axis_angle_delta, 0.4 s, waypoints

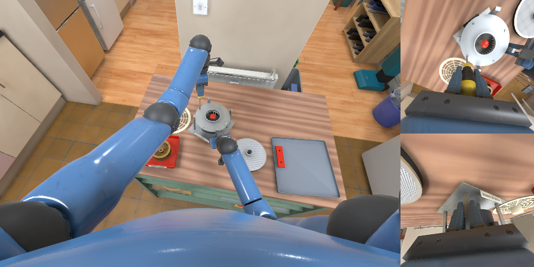R 525 -93 51, 59 10 -80, -16 99 0, 15. L 674 -10 243, -1 1 -100, -99 -17 1, 27. Base. Head -1 61. Camera 96 -1 873, 49 -1 -87, -2 -100 0

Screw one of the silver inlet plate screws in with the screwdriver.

right position: 0.0 0.0 0.0; rotation: 0.29 -0.78 0.55 0.1; gripper: 0.0
left position: 0.1 -0.1 -0.5; rotation: -0.01 0.01 1.00 12.3; gripper: 0.0
base: 0.0 0.0 0.0
